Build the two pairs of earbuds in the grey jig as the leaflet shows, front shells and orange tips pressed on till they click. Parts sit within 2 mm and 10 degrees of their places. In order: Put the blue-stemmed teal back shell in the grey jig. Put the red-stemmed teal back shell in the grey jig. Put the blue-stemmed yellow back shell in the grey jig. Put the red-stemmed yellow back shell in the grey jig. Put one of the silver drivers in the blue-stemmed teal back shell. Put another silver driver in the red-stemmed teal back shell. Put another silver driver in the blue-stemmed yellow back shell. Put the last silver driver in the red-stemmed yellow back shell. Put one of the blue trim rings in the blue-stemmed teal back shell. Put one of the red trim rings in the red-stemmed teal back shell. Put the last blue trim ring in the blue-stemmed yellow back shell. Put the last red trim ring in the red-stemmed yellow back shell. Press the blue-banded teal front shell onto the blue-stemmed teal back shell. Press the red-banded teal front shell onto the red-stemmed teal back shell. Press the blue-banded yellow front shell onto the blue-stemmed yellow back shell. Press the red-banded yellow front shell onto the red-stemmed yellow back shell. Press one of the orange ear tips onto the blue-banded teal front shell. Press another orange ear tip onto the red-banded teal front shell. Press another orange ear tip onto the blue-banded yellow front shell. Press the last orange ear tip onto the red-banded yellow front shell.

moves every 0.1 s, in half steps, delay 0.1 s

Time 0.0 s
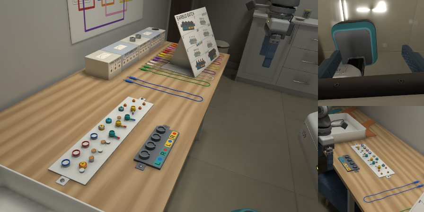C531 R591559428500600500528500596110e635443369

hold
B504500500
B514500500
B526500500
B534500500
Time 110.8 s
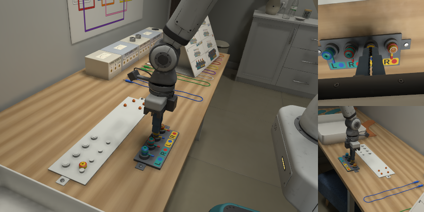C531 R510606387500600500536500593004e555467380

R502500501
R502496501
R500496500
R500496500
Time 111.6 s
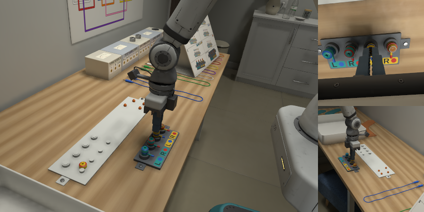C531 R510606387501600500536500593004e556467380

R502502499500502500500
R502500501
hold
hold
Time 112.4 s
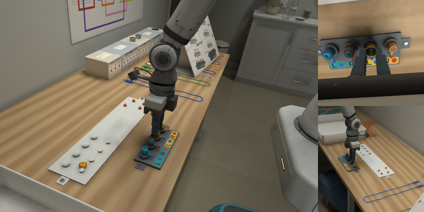C531 R510606387501600500537500593018e555467380

R501498498
R495486495
R486476490
R461478473
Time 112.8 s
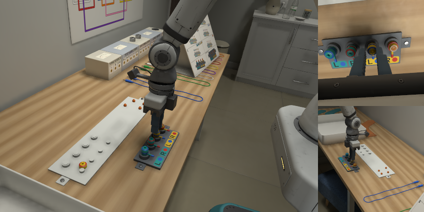C531 R509604386501600500537500593018e556466380

R435486454
R421496440
R417498437
R415500439
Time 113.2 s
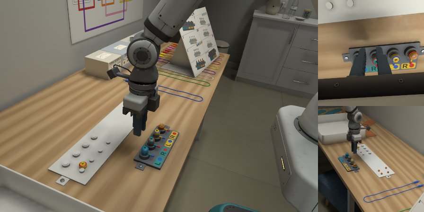C531 R495602376501600501537499593018e553469374

R413500438499498502500
R413500436
R417502437
R424510443
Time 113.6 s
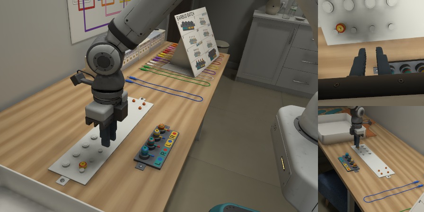C531 R476602363501600501536499593018e544477367

R434520452
R456528470
R481528485
R495518497
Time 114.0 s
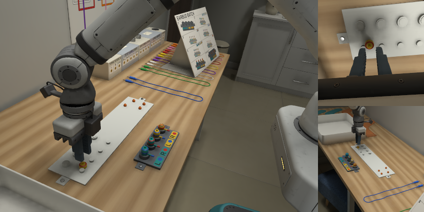C531 R464606355501600501536499593018e536488362

hold
hold
hold
R500510500
R500520500
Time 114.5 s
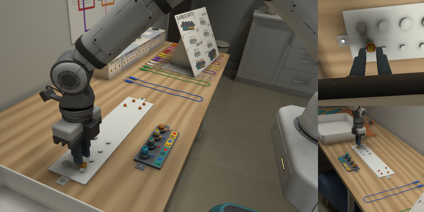C531 R464608354500600500536500593018e535490362

R500520500
R500512500
hold
hold
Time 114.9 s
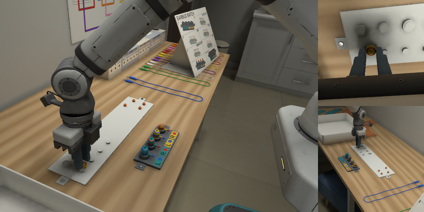C531 R464611354500600500536500593018e534492362

hold
R500500500498500499482
hold
hold
hold
